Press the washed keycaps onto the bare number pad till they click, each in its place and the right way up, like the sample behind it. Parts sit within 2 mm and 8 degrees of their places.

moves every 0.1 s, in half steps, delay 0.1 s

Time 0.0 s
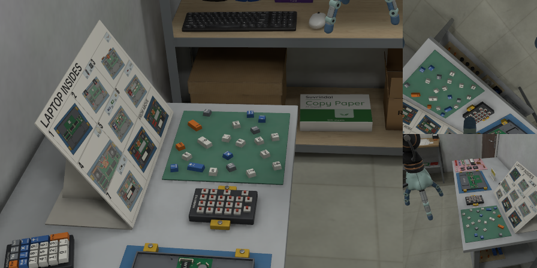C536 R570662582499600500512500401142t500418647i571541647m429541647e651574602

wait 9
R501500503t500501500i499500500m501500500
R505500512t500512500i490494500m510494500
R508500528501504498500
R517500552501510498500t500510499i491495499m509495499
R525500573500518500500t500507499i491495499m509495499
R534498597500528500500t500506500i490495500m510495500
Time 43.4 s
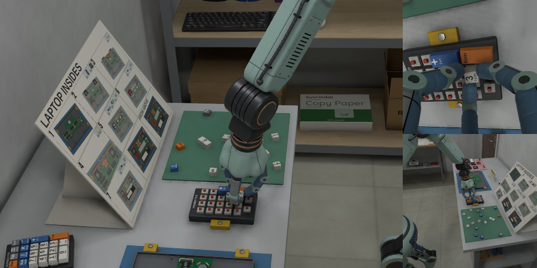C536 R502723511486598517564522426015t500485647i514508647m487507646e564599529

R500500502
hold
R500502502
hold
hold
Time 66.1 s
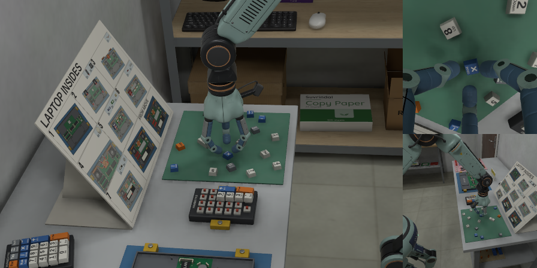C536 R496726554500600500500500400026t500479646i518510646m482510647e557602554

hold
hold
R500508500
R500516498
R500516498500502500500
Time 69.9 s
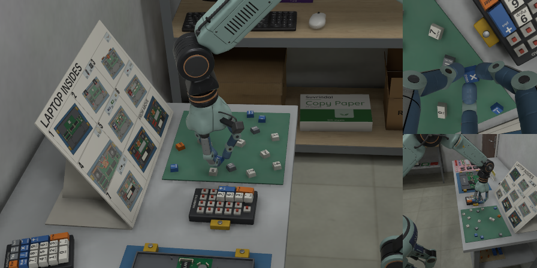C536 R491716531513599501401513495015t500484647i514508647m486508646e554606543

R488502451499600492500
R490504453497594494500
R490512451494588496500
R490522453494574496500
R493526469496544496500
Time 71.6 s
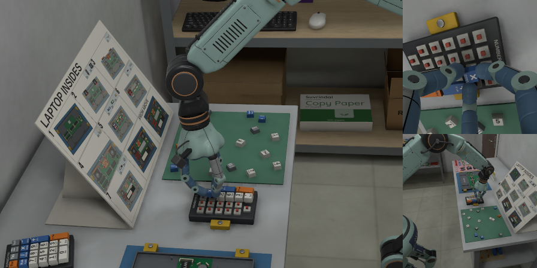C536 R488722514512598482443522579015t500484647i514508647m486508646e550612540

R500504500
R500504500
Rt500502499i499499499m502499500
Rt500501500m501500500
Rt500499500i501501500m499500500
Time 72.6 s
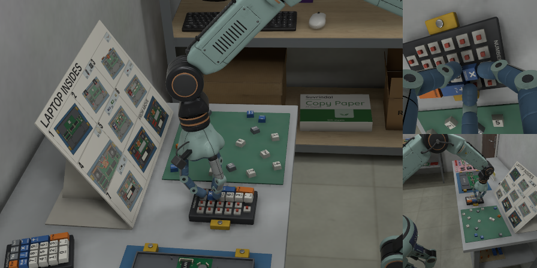C536 R488723514512598482443522579021t500481647i516509646m484509646e550612540

R500484500t500506499i497498500m502499501
R502484498504500502500m504498500
R504490494508500503500t500506500i496498500
R503494494t500504500i496498500m505497500
Rt500504500i496498500
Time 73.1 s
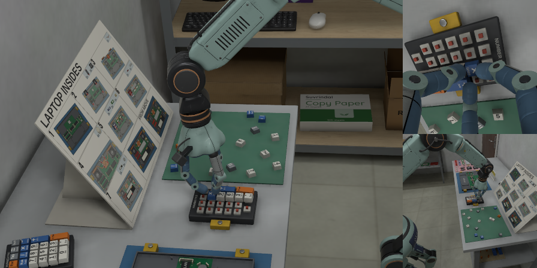C536 R488720513511598485443518580013t500487647i513508646m487508646e552610539

Rt500505500i496498500m504497500
R500500502500500502500t500504500i496498500m505497500
Rt500505500i496497500m505497500
R500500500t500504500i496497500m505497500
R500502500i495497500m505497499
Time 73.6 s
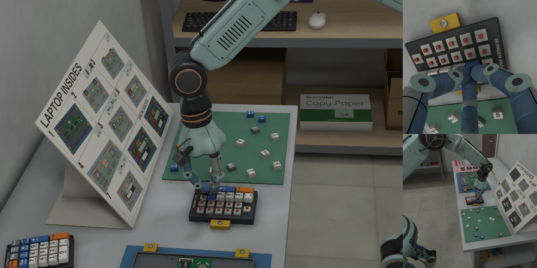C536 R488720513510598485443518580001t500493647i508505647m492505647e552610539

R500506500t500504498i496497498m505497497
R500512500t500505498i495497497m506497497
R500518500
R500522500
R500526500m505497498
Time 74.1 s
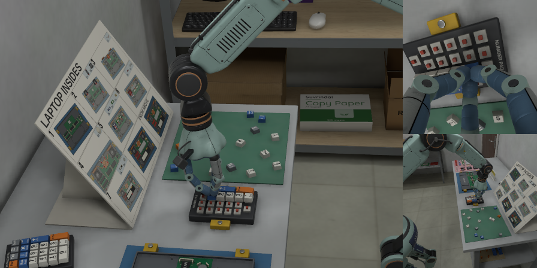C536 R488722513510598485443518580000t500493648i507504647m494503647e551611539

R500530498500500498500
hold
R502526496t500505497m504500499
R502508496i496500499
R504490500500502498500t500505497
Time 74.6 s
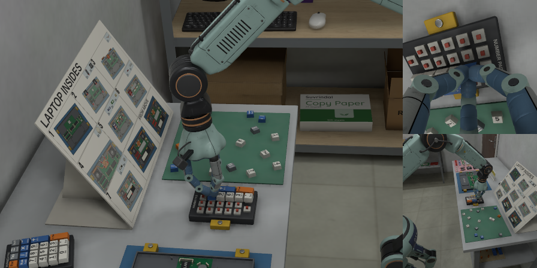C536 R488722514510598485443518580000t500492648i507502646m494502646e551611539

R509478517500508500500t500500498i500501499m500502499
R513470537504522502500t500491499i506504499m493505499
R521480560510552505500t500486500i511506500m488507500
R528494577514578505500t500487500m489507500
R531506583518592504500t500493500m493504500
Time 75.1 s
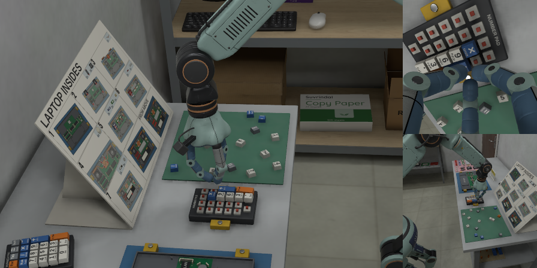C536 R492718523504599488468513594017t500483647i514508646m486509647e557601545

R529512579518590500500i503502500
R524524566516574497500
R518534552512550499500t500501500m500499500
R510534529506526499500
R503526510
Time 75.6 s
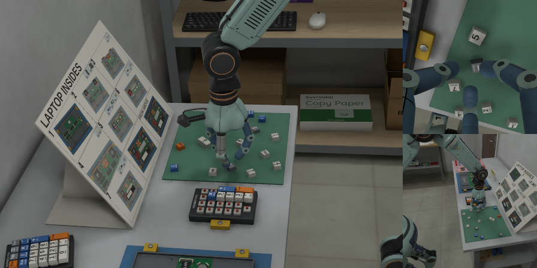C536 R498724542500600500531501595026t500479646i518511647m482511646e558600549

R500514500
hold
hold
hold
R500508498
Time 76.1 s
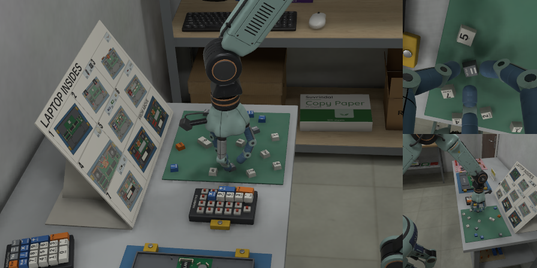C536 R498726542500600500533500594025t500479646i518511647m482510646e558601549

R500516498500502500500
R500516500
R498510500
R500506500
R500502500
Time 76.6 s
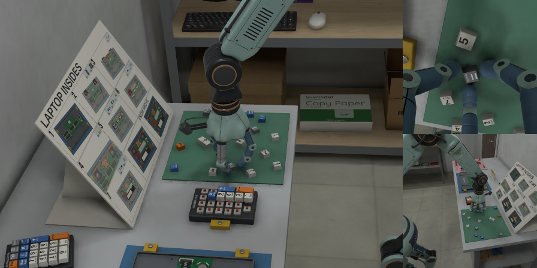C536 R498729542500600500534500594025t500479646i518511647m482510646e556603548

hold
Rt500505500i496497500m504498500
hold
Rt500505500i496497500m504498500
Rt500505500i495498500m504498500
Rt500503500i495498500m504498500
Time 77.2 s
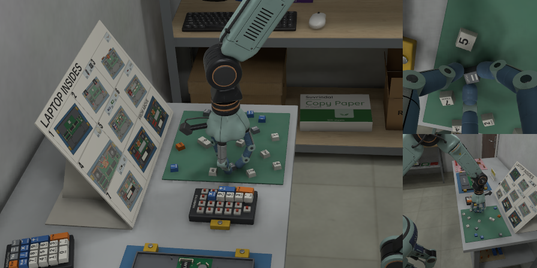C536 R498729542500600500534500594017t500484647i515508647m485509647e556603548

Rt500502499i497498498m503498498
hold
Rm502498498
hold
R500496500
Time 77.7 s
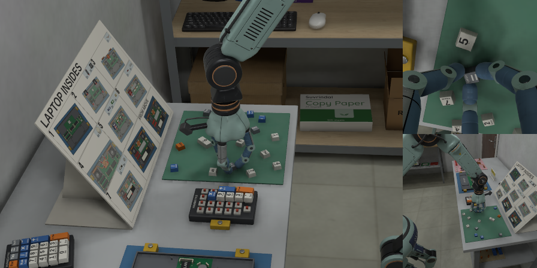C536 R498729542500600500534500594015t500485647i514508646m486508646e556603548

R500492500
R500486500
R500484500
R500488500
hold
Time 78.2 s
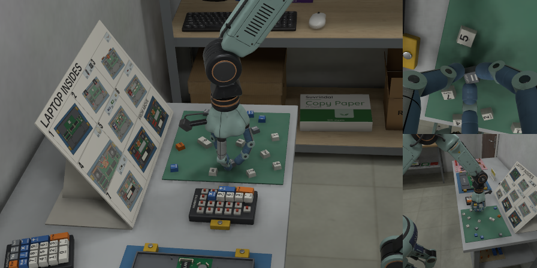C536 R498726542500600500534500594015t500484647i514508646m486508646e558601549

hold
hold
R500488498500498500500
R497476494500494502500
R488466479494476501500
R477460460490454501500
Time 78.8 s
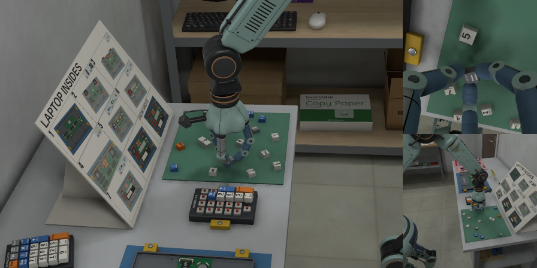C536 R497723541499600499530501596015t500484647i514508646m486508646e559599548

R467466441484434501500
R460480428482420500500
R456492424480416496500
R456502424480420494500
R465516439486440495500
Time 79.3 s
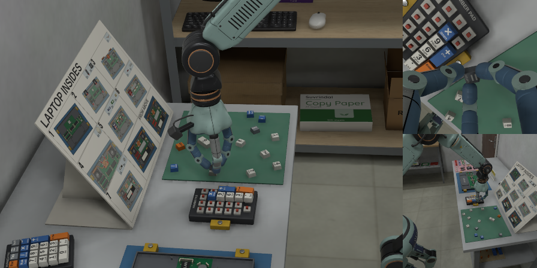C536 R488716523506599486464516592015t500484647i514508646m486508646e553607543

R476526456490462497500
R486528477494482499500
R495524494498494500500
R500514500
R500506500
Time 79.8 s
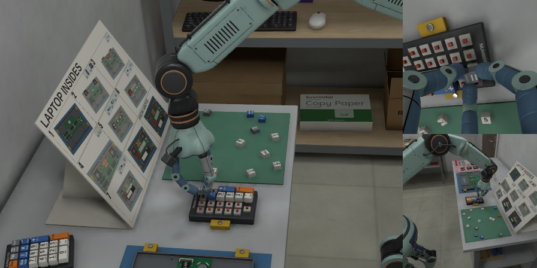C536 R483722514513598483442522579015t500484647i514508646m486508646e548616540

hold
hold
hold
R500504500
R500508500
hold
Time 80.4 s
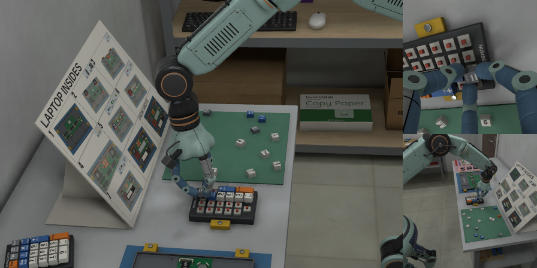C536 R483723514513598482442522579015t500484647i514508646m486508646e547616540

Ri499499500m501499500
Rt500501500m501500500
Rt500499500i501501500m499501500
Rt500497500i502501500m497502500
hold
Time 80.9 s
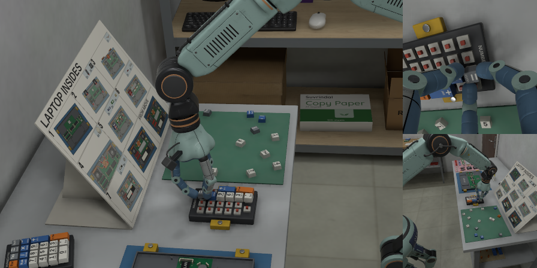C536 R483723514513598483442522579017t500483647i515508647m486508646e547616540

hold
hold
R500492500
R502482500t500506500i495497500m502499501
R502482498504500502500
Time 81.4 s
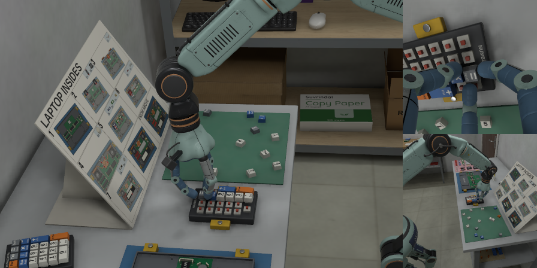C536 R483722514513598483442522579021t500481647i516509647m484509646e548615540

R502488496506500504500t500506500i495497500
R500494496t500506500i494497500m504498500
Rt500506500i495497500m504498500
Rt500506500i494497500m504498500
Rt500505499i494497499m505497500
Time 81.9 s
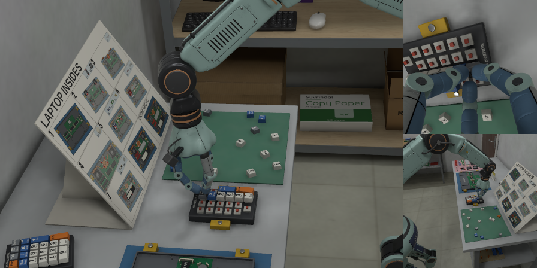C536 R483720514511598485442519579004t500492647i508505647m489506647e549614539

Rm505497500
R500504500m505497500
R500510500t500502499m502499499
R500518500t500504498i494496497m504498497
R500524500
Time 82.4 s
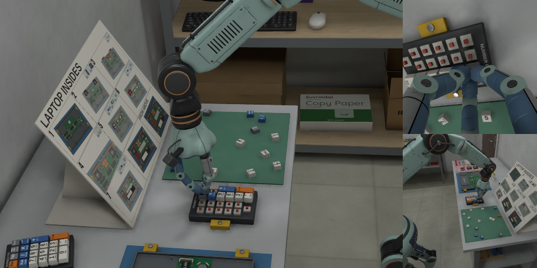C536 R483721514511598485442519579000t500493647i506504648m492504647e549614539

R502528500
R504530500
R506530499
R506526499i496499499m504500499
R506510499t500505498i496500499
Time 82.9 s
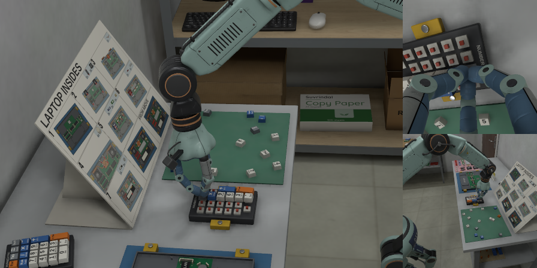C536 R483722514509598485442518579000t500492648i506502646m492502646e548615539

R506490501t500504498
R504478518502500498500t500500499i500502500m500501500
R502470542504498502500t500491499i507505499m494504500
R501480576506498504500t500486499i512507499m490506500
R501492604507496507500i512507500
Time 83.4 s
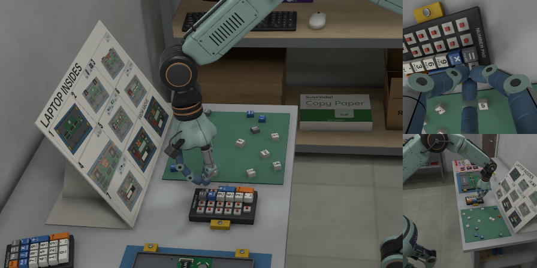C536 R484718523509599488441515579011t500485647i511507646m488507646e551610543

R500498620511496507500t500493500
R501500629511496507500i503502500
R503506625511496509500i501500500
R502514613511496509500t500501500i500499500
R500524588509496507500t500501500
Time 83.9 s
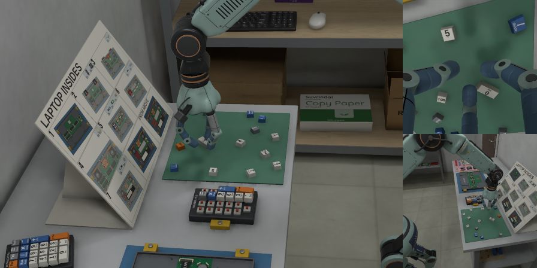C536 R484719557502600497437503578026t500478647i519511646m482510647e553606556

R501534562
R501534532504500502500
R501528512
R500514500502500500500
hold
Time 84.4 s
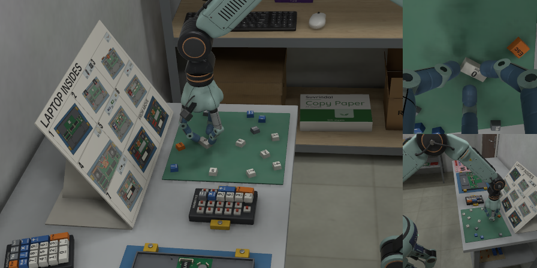C536 R484726565500600500437500577025t500479646i519511647m482510647e551609560

hold
hold
R500508500
R500516500500502500500
R500516500
R500510500
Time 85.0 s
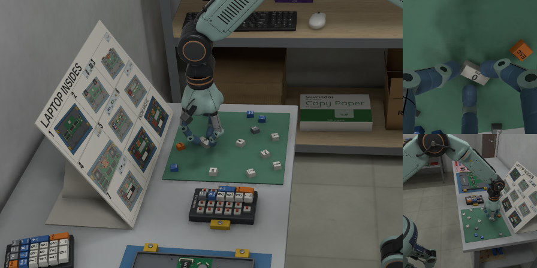C536 R484728565500600500437500578025t500479646i519511647m482510647e550610560

hold
hold
Rt500505500i496498500m505498500
hold
Rt500505500i496497500m505497500
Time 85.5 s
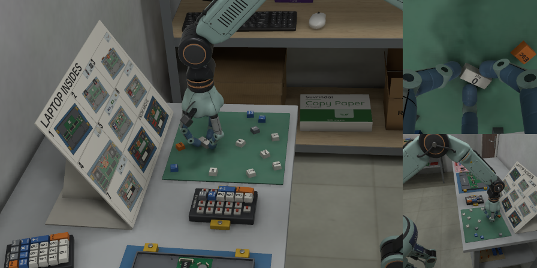C536 R484729565500600500437500578019t500483647i516509647m485509647e550611560

Rt500505500i496497500m505497500
Rt500501500i499499500m501499500
Rt500502499i497499498m503498498
hold
hold
hold
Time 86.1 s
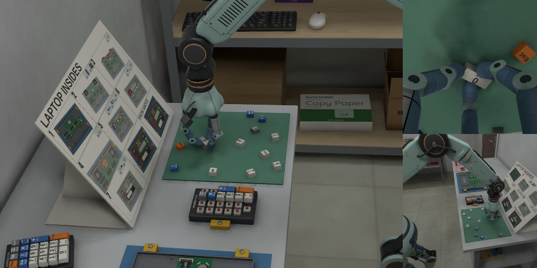C536 R484729565500600500437500578016t500485647i515509646m487507647e550610560

R500496500
R498492500
R500486500
R500484500
R500488500
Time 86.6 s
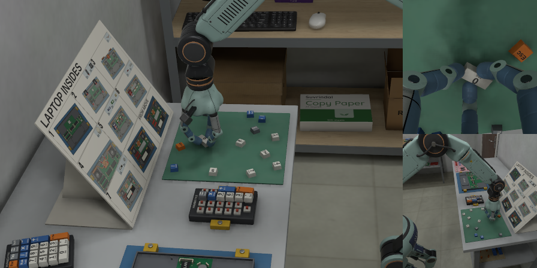C536 R484727565500600500437500578016t500485647i515509646m487507647e551609560

hold
hold
hold
R502488496500498500500
R505474488500490500500
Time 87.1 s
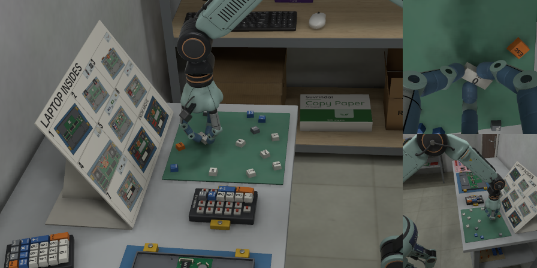C536 R484725565500600500437500578016t500485647i515509646m487507647e552608559

R513464465498464498500
R519466443496436496500
R524472426497416494500
R529484420497406494500
R529490418497404492500t500502499m503500499
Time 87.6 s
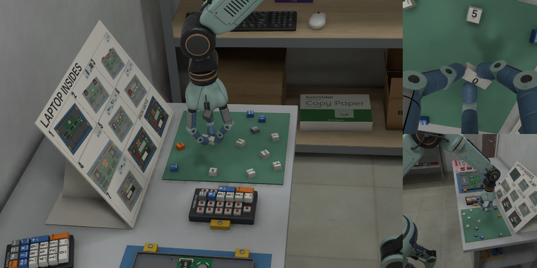C536 R489717549504600499404504528016t500485647i515509646m487507647e556602552

R529494418499404492500
R529498418501404492500
R531500416501404492500
R529500416501404492500
R529500416503402494500
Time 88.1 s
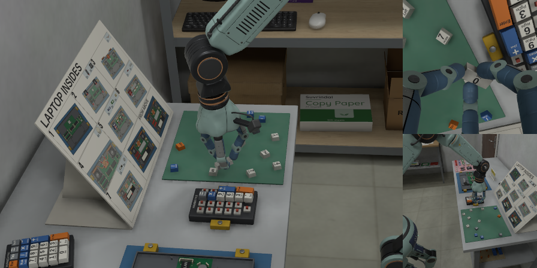C536 R498716527509599507420511442016t500485646i515509646m487508647e559601540

R531502420504406494500
R531504418504406496500
R526512428504424498500
R523520440504442498500
R515526461502466498500
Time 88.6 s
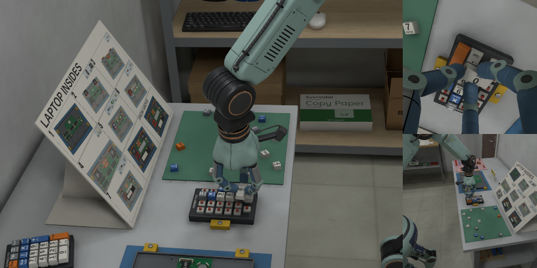C536 R505719507503599517482517403016t500485646i515509646m487508647e562601527

R505526484500488500500
R500516498
R500506502
R500502500
hold
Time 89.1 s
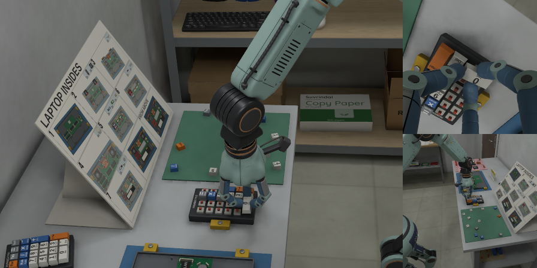C536 R506723505502599517488517402016t500485646i515509646m487508647e561603526

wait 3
R500502500m503498498
hold
Rt500501499i498500499m502498499
Rt500501500i499500500m501500500
Rt500499500i501500500m499501500
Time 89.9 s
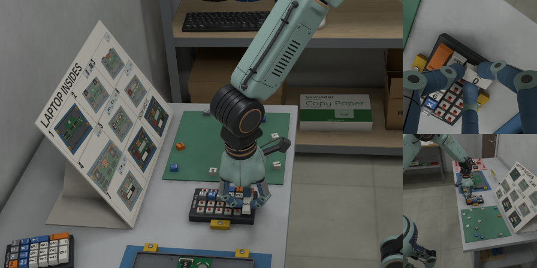C536 R506723505502599517487517402016t500485646i515509646m487508647e561603526

Rt500497500i503501500m497502500
Rt500496500i503502500m497502500
hold
Rt500498500i499500500m498501500
R500492500i499499500
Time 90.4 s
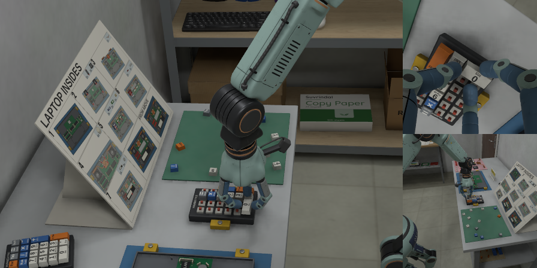C536 R506723505502599517487517402024t500481647i518511647m483510647e561603526

R500482500t500505500i496497500m504497500
R500482496502500500500t500505500i496497500
R503490490t500505500i496498500
R501496492502500498500t500505500i495498500m505497500
Rt500505500i495498500m505497500
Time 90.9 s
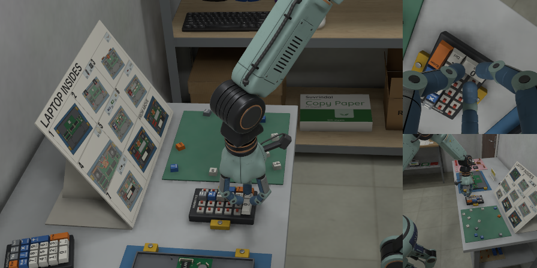C536 R506720504502598518487518402012t500486647i513508647m488507647e562602525

Rt500505500i495497500m505497500
Rt500505500i495497500m505497500
Rt500505500i495497500m505497500
R500502500t500505500i495497500m505497500
R500506500t500503499i496497498m505497498
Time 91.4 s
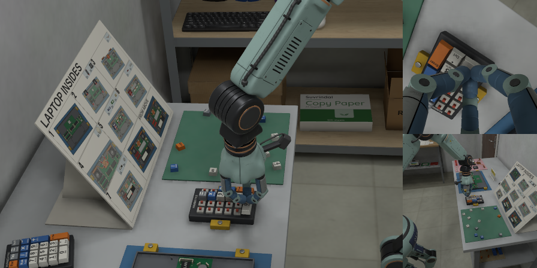C536 R506720504503598518488518402000t500493647i507504648m493504648e562602525

R500512500t500504498i495497497m506496497
R500518500t500505498i495497497
R500522500
R502526500
R502530502
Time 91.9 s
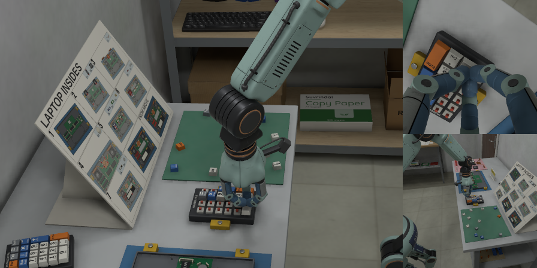C536 R506722503502598518487518402000t500492648i507503647m494502647e561603524

Rt500505497m505499498
R502524504t500505497
R502508504
R503490508500498498500t500505498m504500499
R508478525500490500500t500500498i499501499m500502499
R512470547498476500500t500491499i506504499m493505499
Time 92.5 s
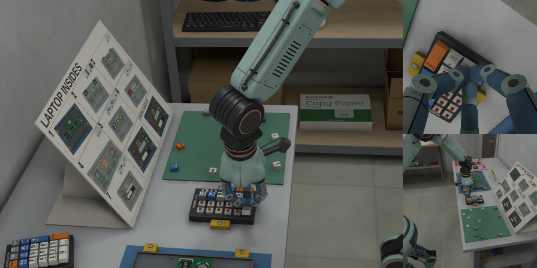C536 R506721505502598518489518402000t500492647i507504647m494504648e563601526

R518480576492446499500t500486499i511506499m488508499
R524492600488416499500i510506500
R525500611488404497500m492504500
R525500609489402493500m497501500
R523504606491400491500
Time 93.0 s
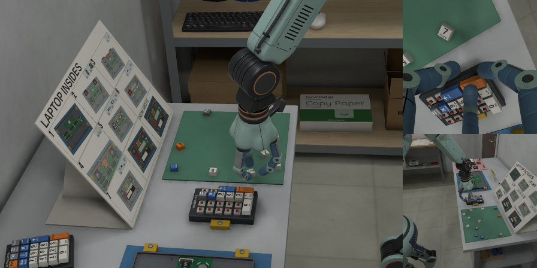C536 R512718528495600508551509415025t500479646i517510646m482511646e570590543

R523508602493404491500t500501500
R520520590495418492500
R516530572497438494500
R508534543498464496500
R505532516500486498500
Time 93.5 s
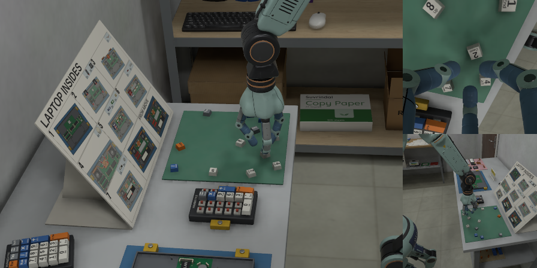C536 R517723552499600499595500470025t500479646i518510647m482511646e568591554

R502520504
hold
hold
R500510498
R498518498500502500500
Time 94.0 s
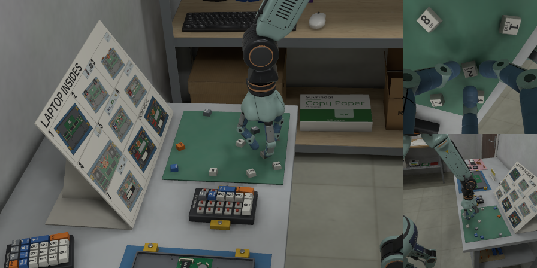C536 R517726553500600500596500473025t500479646i518510647m482511646e566592554

R498518498
R500510500
R500506500
R500502500
hold
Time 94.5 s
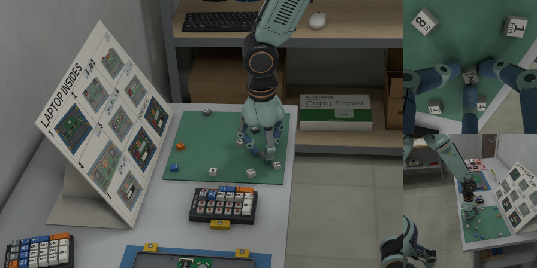C536 R517730553500600500596500472025t500479646i518510647m482511646e564594554

Rt500504500i496498500m504498500
hold
Rt500504500i496497500m504497500
Rt500504500i496497500m504497500
Rt500504500i496497500m504497500
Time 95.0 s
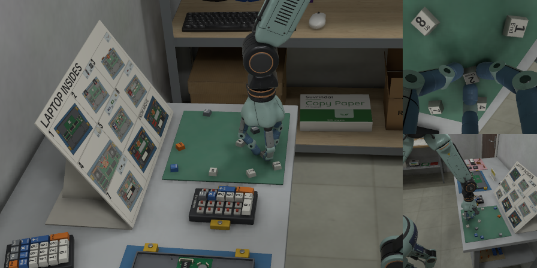C536 R517729553500600500596500472016t500484647i514508647m486509647e564594554

Rt500501500i498499499m501499499
Rt500501499i497498498m502498498
hold
hold
R500496500t500502499i498499499m502499499
R500492500
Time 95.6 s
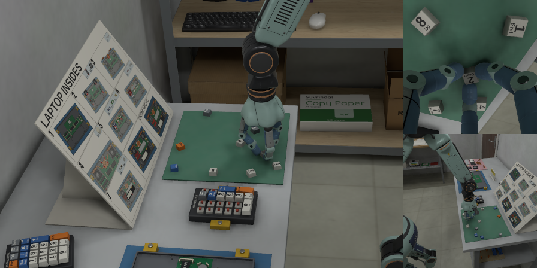C536 R517729553500600500596500472016t500483647i513507647m486508646e564594554

R500486500
R500484500
R500488500
hold
hold
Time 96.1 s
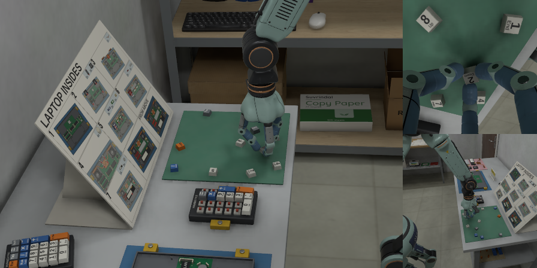C536 R517726553500600500596500472016t500484646i513508647m486508646e566592554

hold
R498488498500504500500
R497474492502510500500
R492468473502536502500
R486466455503564506500
